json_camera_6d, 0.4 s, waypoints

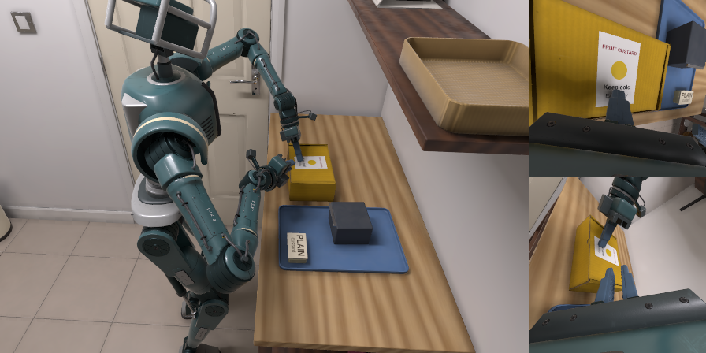R 81 -35 1210, 55 -27 79, 44 -71 -55, 13. L 128 -68 1366, 28 94 21, -13 26 -96, 0. Base. Camera 1750, 2 -78 -62
{"right": {"position": [0.081, -0.035, 1.210], "rotation": [-0.704, -0.656, 0.272, 0.443, -0.705, -0.553], "gripper": 0.013}, "left": {"position": [0.128, -0.068, 1.366], "rotation": [0.951, -0.239, -0.196, -0.133, 0.257, -0.957], "gripper": 0.000}, "base": [0.000, 0.000, 0.000]}

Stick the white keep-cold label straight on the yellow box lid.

{"right": {"position": [0.081, -0.036, 1.211], "rotation": [-0.706, -0.653, 0.274, 0.439, -0.707, -0.554], "gripper": 0.059}, "left": {"position": [0.132, -0.101, 1.347], "rotation": [0.952, -0.237, -0.193, -0.130, 0.259, -0.957], "gripper": 0.049}, "base": [0.000, 0.000, 0.000]}
